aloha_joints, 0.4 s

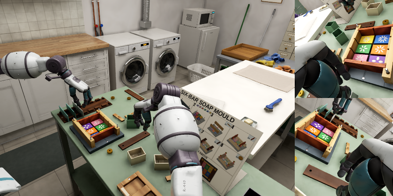R joints 126 60 -72 102 111 -74 -28, 726 -239 134, 0 0 -100, 33 94 0, 19, tips 21 38 153, 34 77 155, 9 78 154. L joints 146 60 -99 112 108 -57 -10, 701 172 107, -1 0 -100, -49 87 0, 13, tips 22 -42 153, 33 -75 154, 9 -75 155. Torso joints 258. Base. Camera 116 -646 728, 72 46 -52, 56 -83 4
[2.543, 1.043, -1.720, 1.951, 1.885, -1.000, -0.182, 0.11, 0.022, -0.042, 0.153, 0.033, -0.075, 0.154, 0.009, -0.075, 0.155, 2.206, 1.054, -1.249, 1.780, 1.933, -1.299, -0.490, 0.16, 0.021, 0.038, 0.153, 0.034, 0.077, 0.155, 0.009, 0.078, 0.154, 0.258, 0.000, 0.000, 0.000]

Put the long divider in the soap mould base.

[2.647, 1.121, -1.831, 2.056, 1.490, -1.015, 0.510, 0.11, 0.022, -0.042, 0.153, 0.033, -0.075, 0.154, 0.009, -0.075, 0.155, 2.212, 1.053, -1.247, 1.780, 1.933, -1.303, -0.488, 0.16, 0.021, 0.038, 0.153, 0.034, 0.078, 0.155, 0.009, 0.078, 0.154, 0.255, 0.000, 0.000, 0.000]
